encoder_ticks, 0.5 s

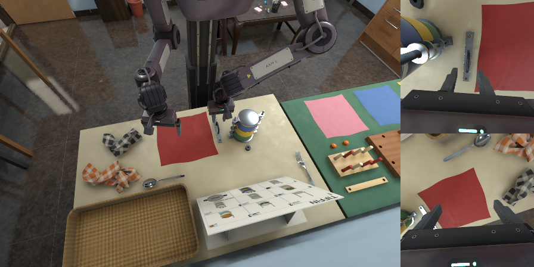R joints -15 -11 18 117 -30 -100 28, 355 -266 203, 0 0 -100, -32 -95 0, 110. L joints 53 11 -108 88 -63 -35 159, 277 -7 93, 0 0 -100, -9 -100 0, 40. Torso joints 944. Base. Camera 762 -223 844, -49 13 -86, 24 97 1
1879,1927,2256,3376,1712,906,2362,110,2651,2176,823,3053,1331,1645,3861,40,944,0,0,2048

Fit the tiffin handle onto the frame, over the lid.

1879,1927,2255,3376,1712,907,2363,110,2641,2174,815,3033,1357,1644,3837,40,944,0,0,2048
